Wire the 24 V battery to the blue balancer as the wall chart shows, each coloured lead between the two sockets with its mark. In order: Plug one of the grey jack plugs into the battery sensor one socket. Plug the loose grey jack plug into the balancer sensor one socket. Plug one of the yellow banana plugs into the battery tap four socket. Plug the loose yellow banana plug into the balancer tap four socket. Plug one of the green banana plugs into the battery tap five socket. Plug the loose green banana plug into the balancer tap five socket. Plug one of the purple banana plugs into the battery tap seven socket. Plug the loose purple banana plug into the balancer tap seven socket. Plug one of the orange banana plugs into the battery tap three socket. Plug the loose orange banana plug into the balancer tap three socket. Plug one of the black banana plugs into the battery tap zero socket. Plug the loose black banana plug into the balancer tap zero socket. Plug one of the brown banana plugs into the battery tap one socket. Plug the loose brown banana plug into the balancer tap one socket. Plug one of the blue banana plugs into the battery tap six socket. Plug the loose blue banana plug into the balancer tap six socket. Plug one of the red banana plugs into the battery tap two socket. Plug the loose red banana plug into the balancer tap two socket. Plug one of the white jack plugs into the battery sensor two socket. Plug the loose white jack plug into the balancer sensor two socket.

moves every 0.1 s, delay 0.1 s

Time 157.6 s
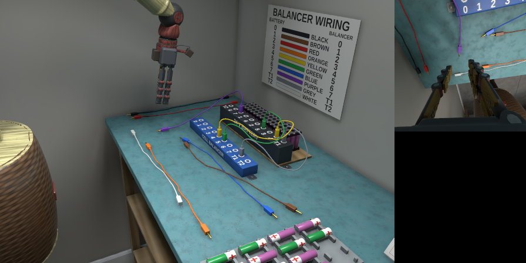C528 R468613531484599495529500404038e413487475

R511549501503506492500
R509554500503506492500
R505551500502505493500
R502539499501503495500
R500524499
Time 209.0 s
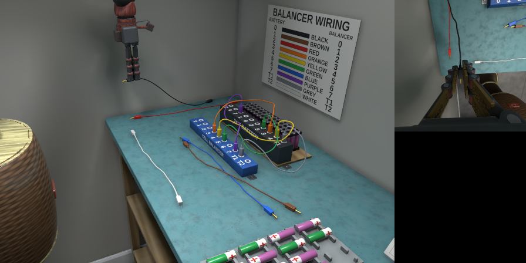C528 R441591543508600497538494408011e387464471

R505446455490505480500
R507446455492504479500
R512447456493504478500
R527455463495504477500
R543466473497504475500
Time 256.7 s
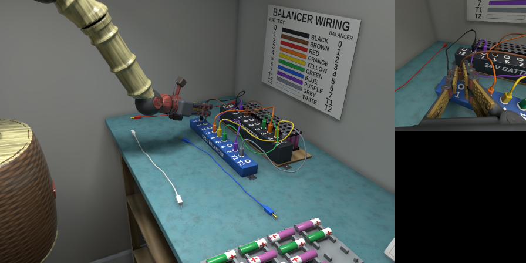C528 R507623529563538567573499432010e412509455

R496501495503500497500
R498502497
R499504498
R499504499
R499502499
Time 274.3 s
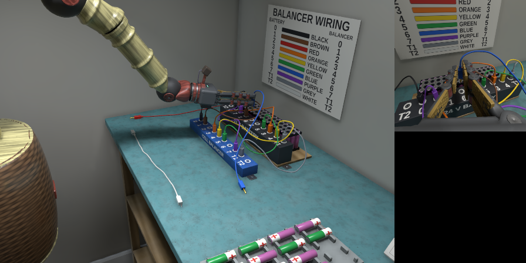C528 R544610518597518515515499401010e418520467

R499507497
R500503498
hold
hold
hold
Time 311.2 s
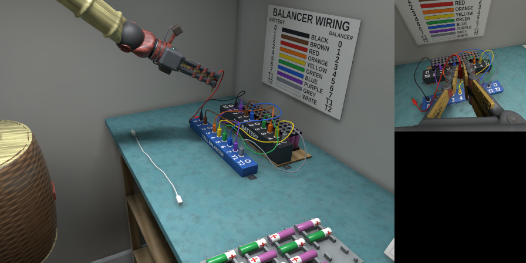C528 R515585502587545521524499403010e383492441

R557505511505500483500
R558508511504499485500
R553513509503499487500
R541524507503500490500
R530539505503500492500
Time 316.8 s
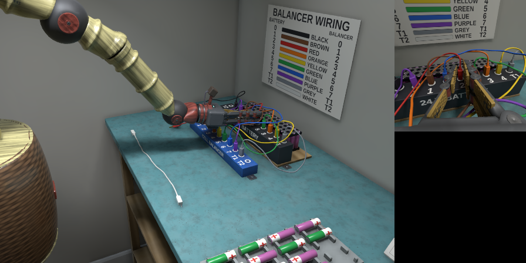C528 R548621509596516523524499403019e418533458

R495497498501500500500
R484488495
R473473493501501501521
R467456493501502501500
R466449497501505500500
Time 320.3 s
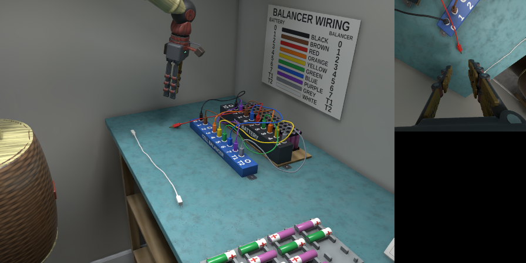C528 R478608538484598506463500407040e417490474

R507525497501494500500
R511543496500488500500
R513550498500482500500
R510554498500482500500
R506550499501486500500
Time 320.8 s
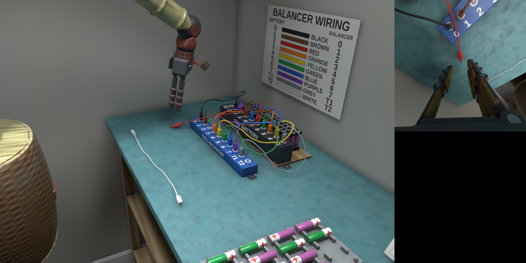C528 R482623538482598503479499402031e423501478

R502536499501492499500
R500521499
R499509498
R499504498501500499475
Re509500506
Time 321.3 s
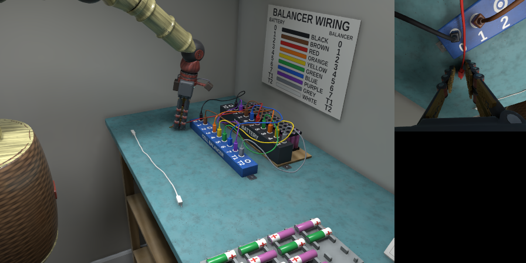C528 R484640538482598501492500400025e428512482

Re509500506
hold
R500500499500500500500
R499500499
hold
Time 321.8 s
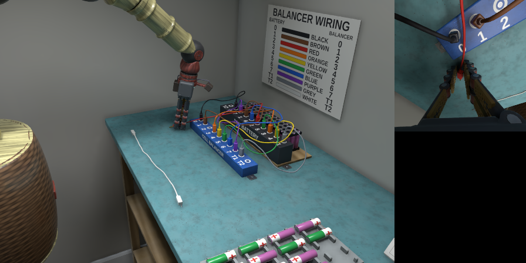C528 R484641537482598501492500400016e429511482

hold
hold
hold
hold
hold
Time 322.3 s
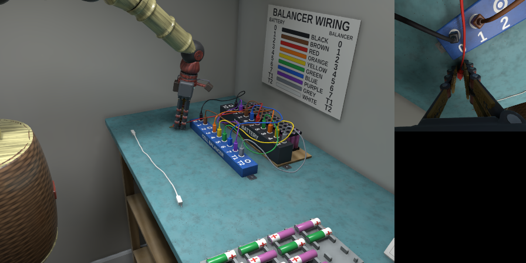C528 R484641537482598501492500400014e429511482

R499498498
hold
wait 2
R499498499500500500510
R500498499500500500509
hold
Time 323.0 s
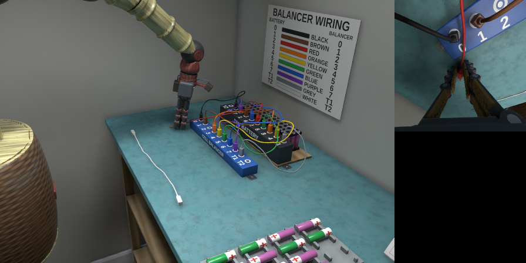C528 R484641537482598501492500400014e429511482

hold
hold
hold
R498499498498501499500
R498497499492503497500
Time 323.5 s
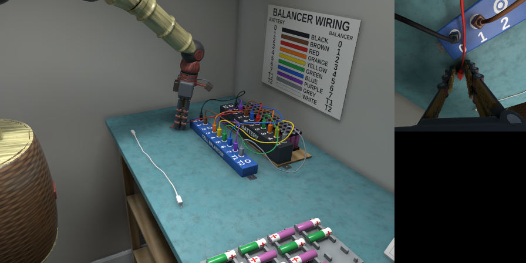C528 R484641537482598501492500400023e429511482

R498496501486504494500
R499496502481505492500
R499497501480506491500
R499498500483505492500
R499498499489503494477
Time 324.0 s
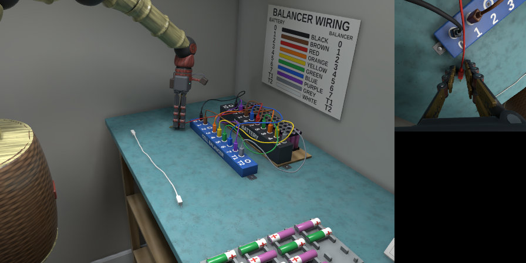C528 R483640538492597476483475405023e426514491

hold
hold
R499498499500500500500
hold
hold
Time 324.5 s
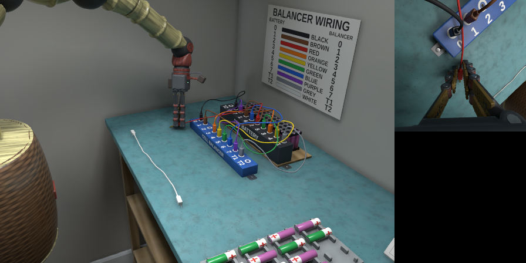C528 R483640538495595469480469407012e424517495

R500498499
hold
hold
hold
hold
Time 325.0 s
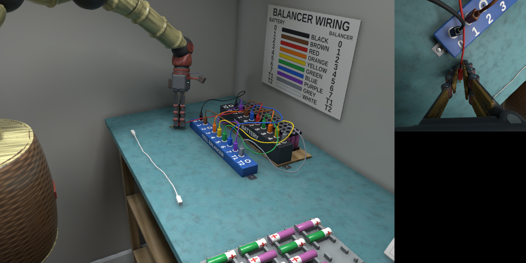C528 R483640538495595469480469407011e425517495

hold
R499483498
R499466498499500500500
R499446500497498498500
R498438499492495496500
R501434500487490490500
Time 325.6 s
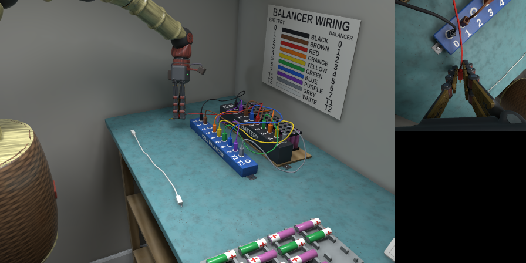C528 R483629538497595468481468407011e422510494

R505438497483486484500
R511447493484483478500
R517455489488483474500
R522465483495482472500
R526472480500481471500
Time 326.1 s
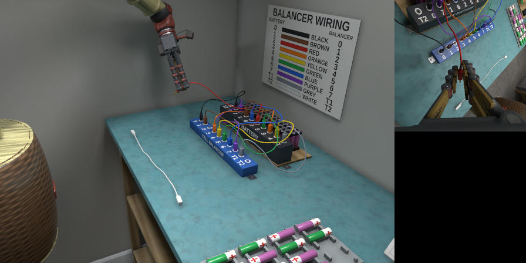C528 R488601537533581451490451413011e409496494

R528480478505480472500
R528488478509481474500
R525497480512482479500
R521505483513482482500
R516511486513483485500
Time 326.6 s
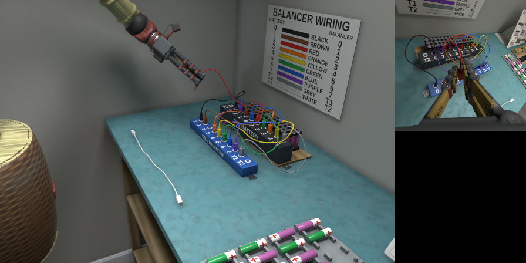C528 R502593526580557480500466406011e397486474

R512516488514485488500
R509518490514486491500
R506521491514486492500
R504524493513487493500
R502528494512488495500
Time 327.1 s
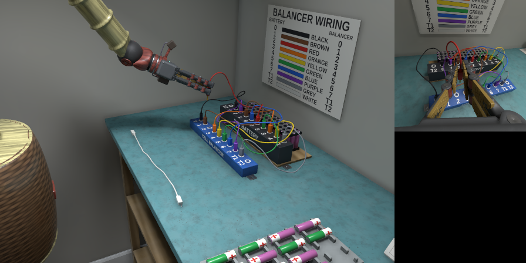C528 R508600522590543510518485403011e395493464

R501536496510490497500e515531497
R501542497508492498500e525528509
R501537499505495498500
R501526500503497499500
R499514498501499500500
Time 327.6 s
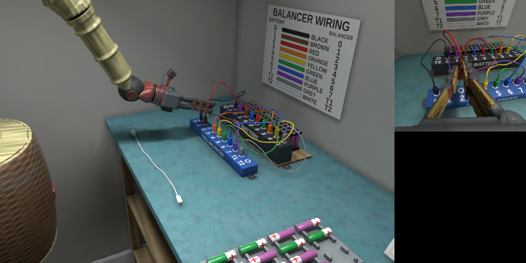C528 R510619521589533530532498405011e403509463

R498507497
hold
R500500499
hold
hold
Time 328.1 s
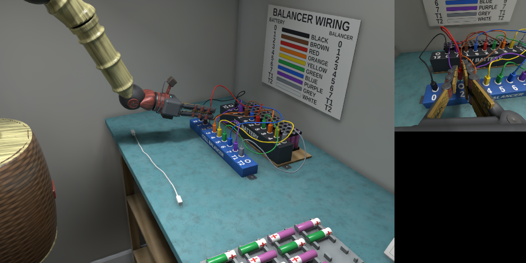C528 R509622520589534530533499406011e404511463

hold
R499498498
R498498497499500501500
R497499497
R498501497499500501500
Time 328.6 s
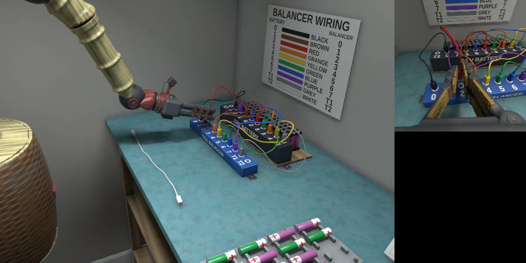C528 R509623520589535530533498406011e404510463

R499504498
R500504499
R499503499
R499502499
R499501498
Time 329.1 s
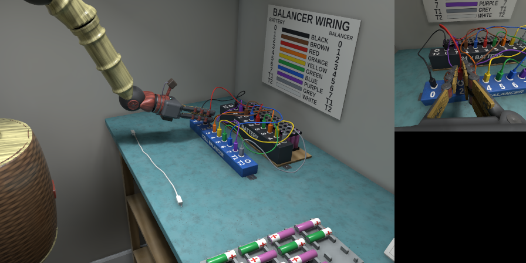C528 R509625520589535530533498406011e404511464

Re511498510
R500500499
R500500499
R499501499
R499500498
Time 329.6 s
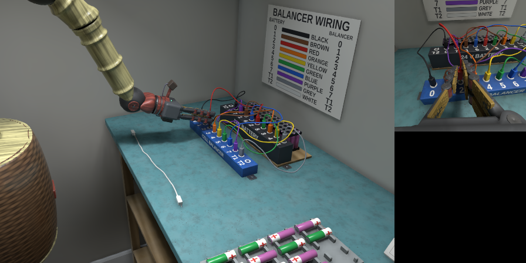C528 R509626520589535530533498406011e406511465

R499500498
R499501498
R499502499
R500498499
hold
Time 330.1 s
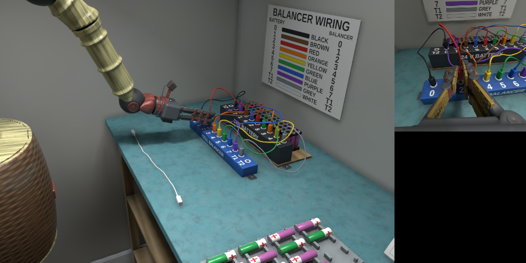C528 R509626520589535530533498406011e406512465

hold
R499498498
hold
hold
R499497499
R499496499
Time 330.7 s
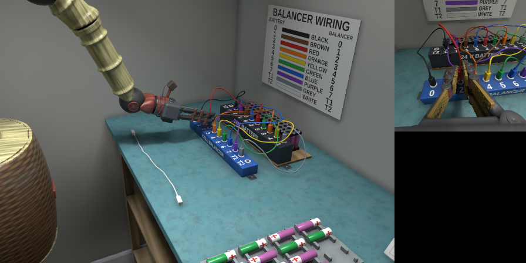C528 R509626520589535530533498406011e406511465

R501496499499500502500
R503498500499500503500
R503500500499500502500
R501502499
R498501498
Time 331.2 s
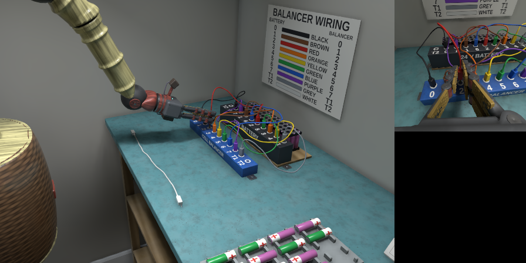C528 R510626520588538529533498406011e406510465

R497499498
R496498498
R495499497
R496499497
R498500498
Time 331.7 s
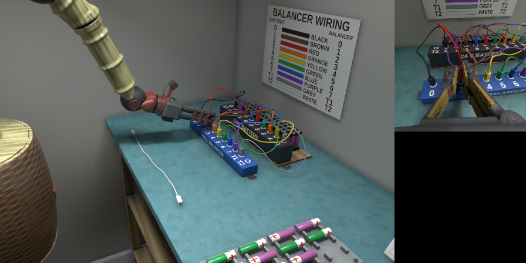C528 R509626520588537529533497406011e406510465

hold
R500501499
hold
R500501498
hold
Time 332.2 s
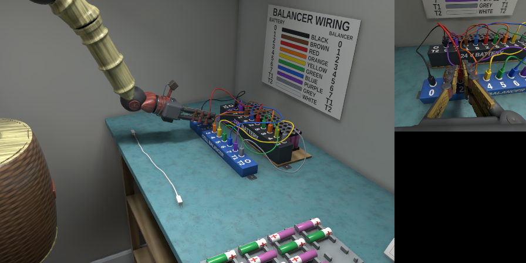C528 R509627520588538529533497406010e406511465

R499499498
hold
hold
R499501499
R499503499
R499505498
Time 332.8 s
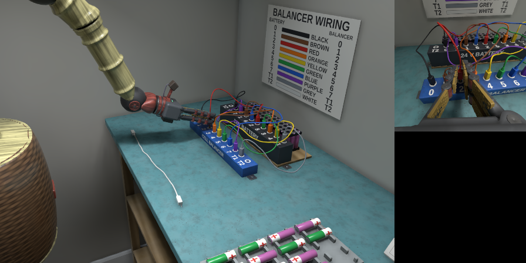C528 R509627520588538529533497406010e406511465

R499506498
R499508498
R499507498
R499508498
R499510498
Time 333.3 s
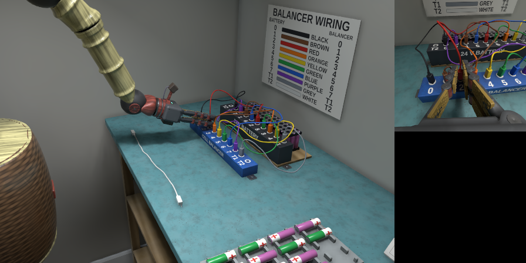C528 R509629520588537530533497406010e407513466

R499512498
R498513498
R498513498
R498515498
R500499499500500501500
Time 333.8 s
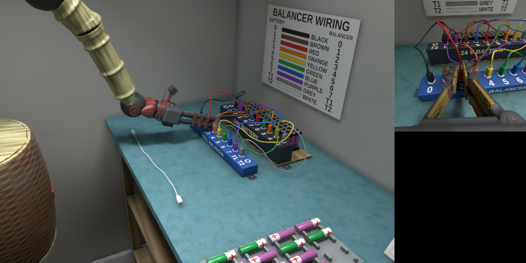C528 R509631520589536530533497406010e408515467

R499499498499500502500
hold
R499499498
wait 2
R498498498500500502500
hold
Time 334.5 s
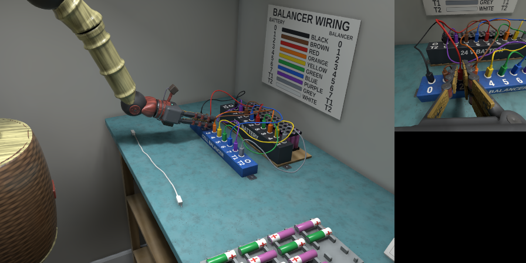C528 R509631520588537529533497406010e407514466

hold
R498498498500500501510
R498498498500500501508
hold
hold
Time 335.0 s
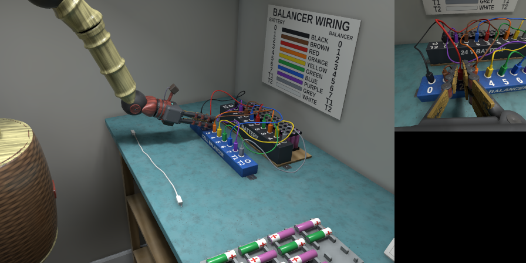C528 R509631520588538529533497406012e407513466

hold
R501498499500500500500
hold
hold
hold
hold
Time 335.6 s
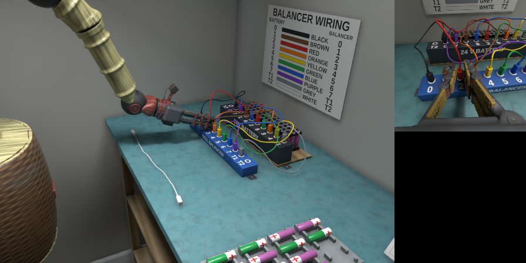C528 R509630520588538529533497406018e407513466

hold
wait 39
R497497498
R488492495502500498500
R477484491503500496506
R470469489502502497500
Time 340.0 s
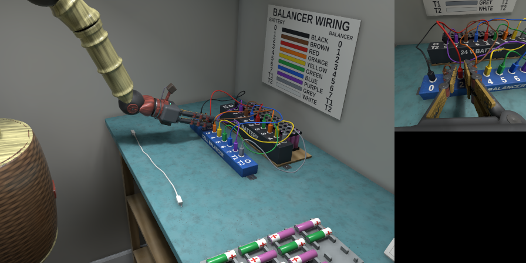C528 R506629519588537530533498406018e406512465

R470455491501504498500
R471456496501509499500
R471469499500515500500
R473481503500519501500
R474489505500521502500
